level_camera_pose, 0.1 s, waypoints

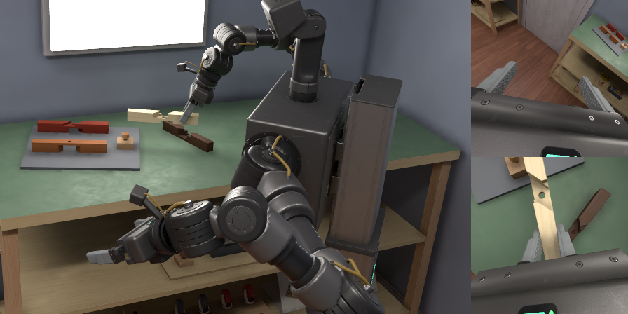R -93 882 2119, -44 90 -1, -2 0 100, 26. L -154 711 1116, -68 50 55, 58 -10 81, 110. Base. Camera 983, 3 43 90, 100 -8 0
R477720780456590499498500600026 L461678529432550555558490581110 B500500500

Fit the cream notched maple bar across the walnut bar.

R493722790456590499498500600000 B500500501
